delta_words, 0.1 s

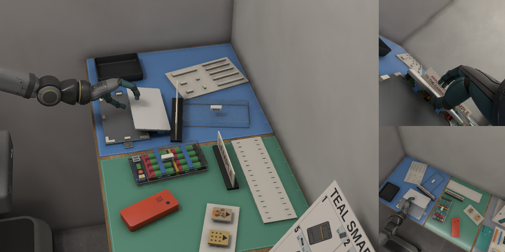R -156 985 1236, 63 77 15, 75 -64 18, 34, tips 13 16 104, 18 63 105, 4 63 105. Base. Camera 1043, 1 66 75, 100 -1 0

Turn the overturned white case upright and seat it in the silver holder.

R left 3 down 9 away 2 tipaway 3 ccw 2 tipright 9 open 1t500500500i500499499m500500500 B500500500
